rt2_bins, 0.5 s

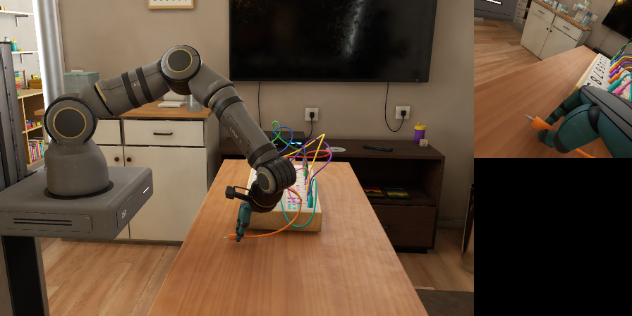R 419 30 27, -30 -5 -95, -15 99 0, 3, tips 13 28 104, 13 48 105, 5 38 53. Base. Camera 513 -904 465, -10 96 -26, 99 10 0

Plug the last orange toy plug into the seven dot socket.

0 123 131 127 128 128 57 255 128 128 128 128 128 128 128 128 128 128 128 128
